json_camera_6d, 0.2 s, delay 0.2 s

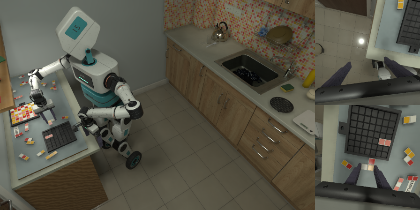R -783 110 1535, -1 70 72, -82 40 -40, 48. L -418 228 1379, -1 70 72, -78 -45 44, 128. Base. Camera 1256, 1 -70 -72
{"right": {"position": [-0.783, 0.110, 1.535], "rotation": [0.567, 0.595, -0.569, -0.824, 0.402, -0.400], "gripper": 0.048}, "left": {"position": [-0.418, 0.228, 1.379], "rotation": [-0.628, 0.554, -0.546, -0.778, -0.453, 0.436], "gripper": 0.128}, "base": [0.000, 0.000, 0.000]}

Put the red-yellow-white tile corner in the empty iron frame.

{"right": {"position": [-0.695, 0.169, 1.478], "rotation": [0.547, 0.602, -0.583, -0.837, 0.389, -0.384], "gripper": 0.039}, "left": {"position": [-0.418, 0.228, 1.379], "rotation": [-0.628, 0.554, -0.546, -0.778, -0.454, 0.434], "gripper": 0.128}, "base": [0.000, 0.000, 0.000]}
